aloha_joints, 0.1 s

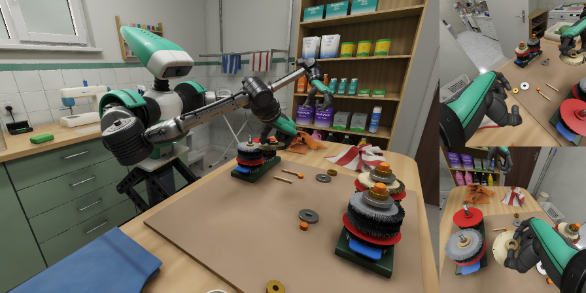R joints 96 39 -68 79 108 -73 2, 570 -76 182, -29 29 -91, 71 71 0, 14, tips 17 26 107, 17 66 108, 7 45 64, -10 42 58, -22 41 52. L joints 95 33 -44 48 91 -91 -10, 645 222 230, -23 -36 -91, -83 55 -1, 24, tips 16 -20 107, 16 -74 108, 6 -43 74, -10 -40 66, -21 -39 60. Torso joints 217. Base. Camera 734 -709 413, -46 82 -35, 88 48 -3
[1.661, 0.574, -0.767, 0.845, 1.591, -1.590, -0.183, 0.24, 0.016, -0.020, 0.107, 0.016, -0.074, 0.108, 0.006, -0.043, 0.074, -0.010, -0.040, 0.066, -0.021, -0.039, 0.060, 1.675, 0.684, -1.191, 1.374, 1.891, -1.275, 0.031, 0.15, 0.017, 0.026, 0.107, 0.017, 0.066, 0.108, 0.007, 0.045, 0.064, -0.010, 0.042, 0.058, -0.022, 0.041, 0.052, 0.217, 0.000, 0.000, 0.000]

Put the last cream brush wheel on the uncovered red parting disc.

[1.666, 0.575, -0.766, 0.847, 1.591, -1.592, -0.181, 0.25, 0.017, -0.020, 0.107, 0.016, -0.074, 0.108, 0.006, -0.043, 0.074, -0.010, -0.040, 0.066, -0.021, -0.039, 0.060, 1.745, 0.622, -1.220, 1.424, 1.871, -1.249, 0.173, 0.00, 0.017, 0.029, 0.105, 0.018, 0.062, 0.106, 0.007, 0.045, 0.065, -0.011, 0.042, 0.057, -0.021, 0.041, 0.053, 0.215, 0.000, 0.000, 0.000]
